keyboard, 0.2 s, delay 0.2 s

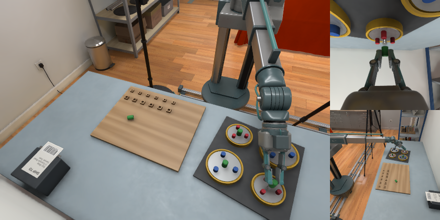R 275 554 208, -6 64 -77, 100 0 -8, 17. Base. Camera 633, -5 75 66, 100 7 0

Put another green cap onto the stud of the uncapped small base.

> f4 x17
